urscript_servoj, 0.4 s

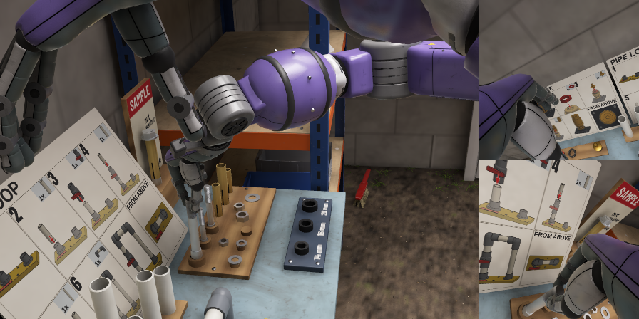R joints 100 59 -77 86 -134 85 -97, 585 -426 128, 0 0 -100, 56 -83 0, 3, tips 15 33 124, 16 58 126, 6 44 67, -10 40 59. L joints 141 11 -78 63 -104 94 -130, 603 4 448, 0 0 -100, -100 0 0, 96, tips 15 12 123, 21 -106 124, 4 -106 125, -13 -107 122. Torso joints 435. Base. Camera 527 356 597, -4 -89 -45, -99 8 -7
servoj([1.7535, 1.0351, -1.3355, 1.5003, -2.3441, 1.4851, -1.6862]) # right
rq_move(246) # right
set_thumb([0.015, 0.033, 0.124]) # right
set_index([0.016, 0.058, 0.126]) # right
set_middle([0.006, 0.044, 0.067]) # right
set_ring([-0.010, 0.040, 0.059]) # right
servoj([2.4652, 0.1858, -1.3539, 1.0932, -1.8232, 1.6404, -2.2631]) # left
rq_move(0) # left
set_thumb([0.015, 0.012, 0.123]) # left
set_index([0.021, -0.106, 0.124]) # left
set_middle([0.004, -0.106, 0.125]) # left
set_ring([-0.013, -0.107, 0.122]) # left
set_torso([0.435])
set_base([0.000, 0.000, 0.0000])

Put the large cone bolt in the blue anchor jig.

servoj([1.7464, 1.2431, -1.3047, 1.7029, -2.2938, 1.5018, -1.7014]) # right
rq_move(255) # right
set_thumb([0.017, 0.045, 0.120]) # right
set_index([0.018, 0.045, 0.122]) # right
set_middle([0.007, 0.044, 0.064]) # right
set_ring([-0.010, 0.041, 0.057]) # right
servoj([2.4651, 0.1869, -1.3537, 1.0956, -1.8231, 1.6408, -2.2617]) # left
